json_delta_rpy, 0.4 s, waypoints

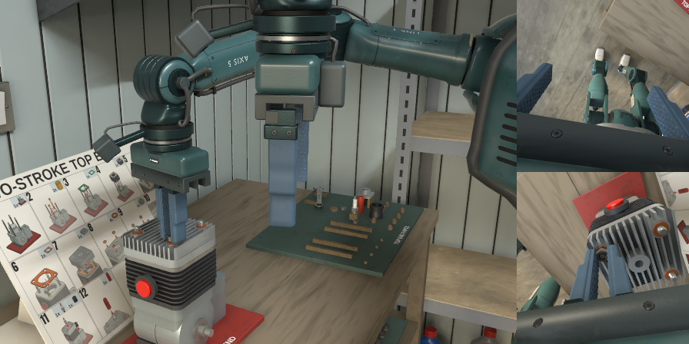R 540 -20 220, 0 -1 -100, 85 -53 0, 12. L 356 178 359, 0 0 -100, 0 -100 0, 110. Base. Camera 307 642 516, 16 -94 -29, -99 -17 0

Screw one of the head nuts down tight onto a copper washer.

{"right": {"position": {"x": 0.0, "y": 0.0, "z": -2.0}, "rotation": {"roll": 0.0, "pitch": 0.1, "yaw": -53.7}, "grip": 0.00}, "left": {"position": {"x": 0.0, "y": 0.7, "z": 0.7}}, "base": {"forward": -0.1, "left": 0.0, "turn_left": 0.0}}
